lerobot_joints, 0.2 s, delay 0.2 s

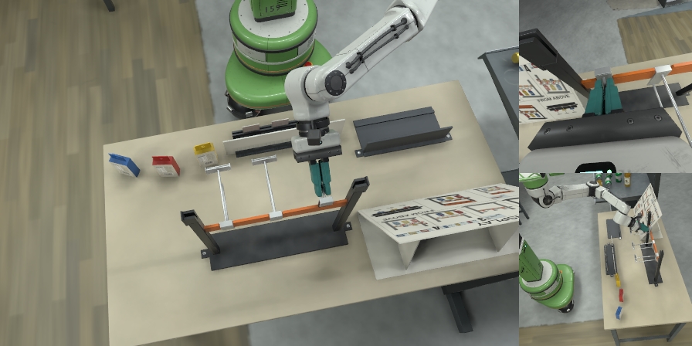R joints -39 71 91 98 -22 -67 112, 971 -99 1032, 80 0 -59, -1 -100 -1, 8. Torso joints 537. Base. Camera 1240 -252 1842, -38 3 -92, 19 98 -5
{"j1.pos": -38.6, "j2.pos": 71.0, "j3.pos": 91.0, "j4.pos": 97.8, "j5.pos": -22.4, "j6.pos": -66.5, "j7.pos": 111.7, "grip.pos": 9, "t1.pos": 537.2, "forward.pos": 0.0, "left.pos": 0.0, "turn_left.pos": 0.0}

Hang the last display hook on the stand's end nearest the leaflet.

{"j1.pos": -38.6, "j2.pos": 70.7, "j3.pos": 91.2, "j4.pos": 97.3, "j5.pos": -22.3, "j6.pos": -65.9, "j7.pos": 111.7, "grip.pos": 0, "t1.pos": 537.3, "forward.pos": 0.1, "left.pos": 0.0, "turn_left.pos": 0.0}
